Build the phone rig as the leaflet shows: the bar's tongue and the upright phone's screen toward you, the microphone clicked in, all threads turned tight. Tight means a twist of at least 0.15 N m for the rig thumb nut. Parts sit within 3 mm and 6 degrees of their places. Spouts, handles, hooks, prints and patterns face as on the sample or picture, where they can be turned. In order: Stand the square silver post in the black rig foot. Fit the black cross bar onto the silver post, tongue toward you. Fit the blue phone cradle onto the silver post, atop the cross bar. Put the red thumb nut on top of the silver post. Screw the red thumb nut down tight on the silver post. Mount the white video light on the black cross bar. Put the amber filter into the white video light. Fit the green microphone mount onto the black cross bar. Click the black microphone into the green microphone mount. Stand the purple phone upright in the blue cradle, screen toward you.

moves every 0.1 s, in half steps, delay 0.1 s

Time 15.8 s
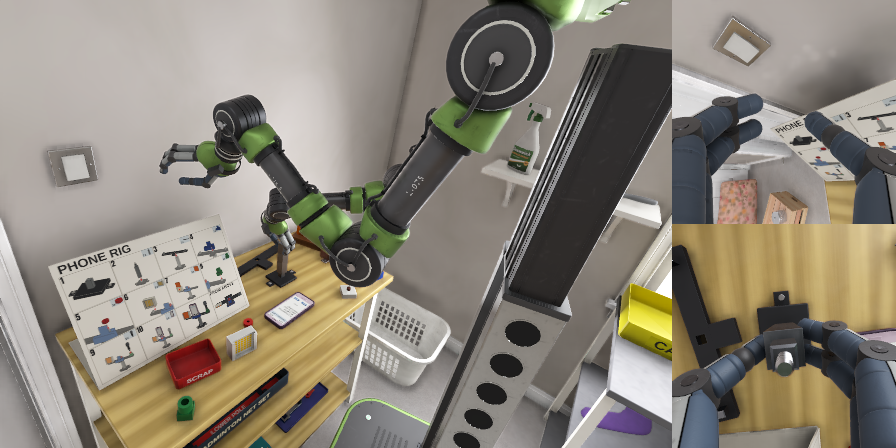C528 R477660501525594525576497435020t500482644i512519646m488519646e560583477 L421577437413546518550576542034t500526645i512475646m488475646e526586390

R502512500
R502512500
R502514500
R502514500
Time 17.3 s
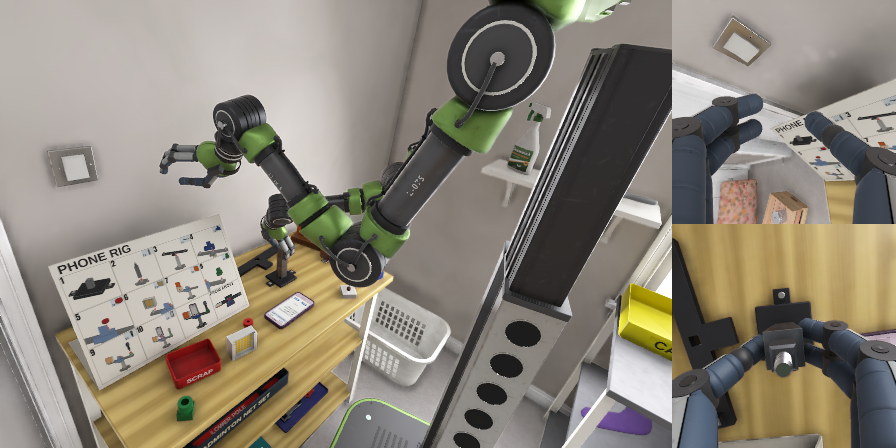C528 R476664501525594525576497435024t500480645i512521646m488521646e558582477 L421577437413546518550576542034t500526645i512475646m488475646e526586390

R502456500t500492500i500508500m500508500
R502436500t500492500
R504426499
R504440499
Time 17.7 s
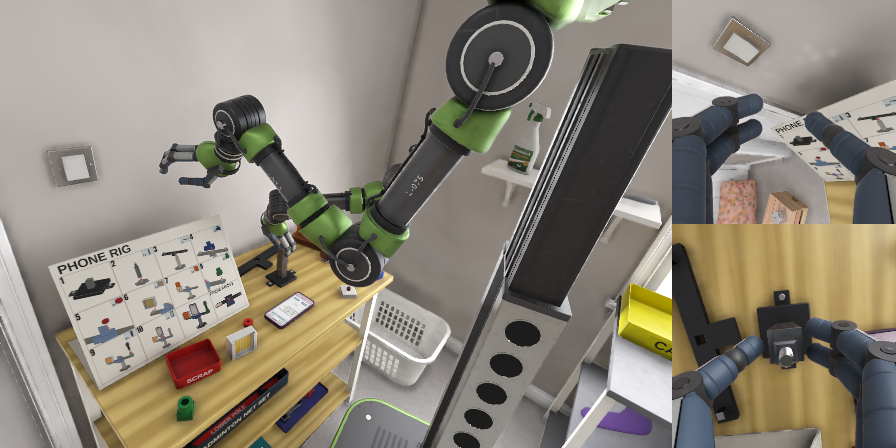C528 R476658501524594525576497435039t500472645i512528646m488528646e561583477 L421577437413546518550576542034t500526645i512475646m488475646e526586390

hold
R502484500t500499501
hold
hold
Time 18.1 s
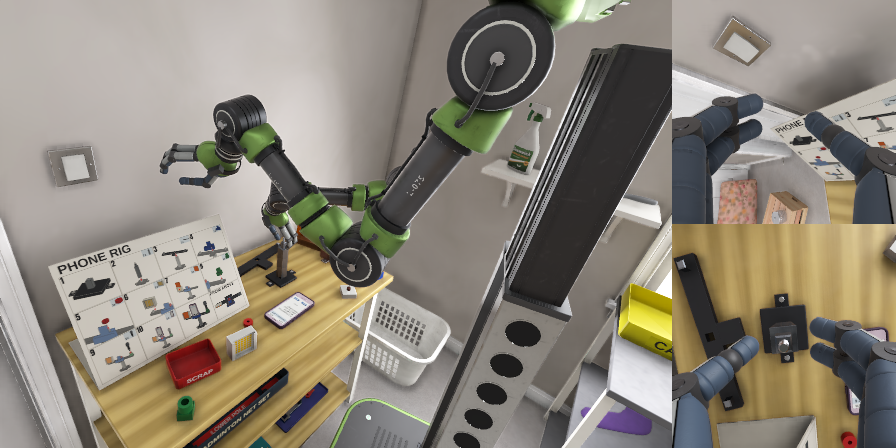C528 R477652501524594525576497435042t500470645i512529646m488529646e562584477 L421577437413546518550576542034t500526645i512475646m488475646e526586390

hold
R496484501488504492500t500496500i500504500m500504500
R487470505476508483500t500487500i500513500m500513500
R463454519458508477500t500480500i500520500m500520500
